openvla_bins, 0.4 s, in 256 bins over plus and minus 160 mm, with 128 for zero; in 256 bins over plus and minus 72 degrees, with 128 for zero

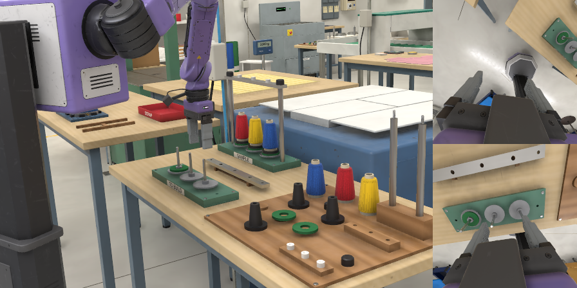R -46 -7 1636, 6 97 25, 48 19 -86, 74. L -463 -245 1754, 6 97 25, 81 10 -58, 94. Base. Camera 534, -6 -97 -25

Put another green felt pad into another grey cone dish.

172 149 71 128 128 128 201 128 128 128 128 128 128 255 128 128 128
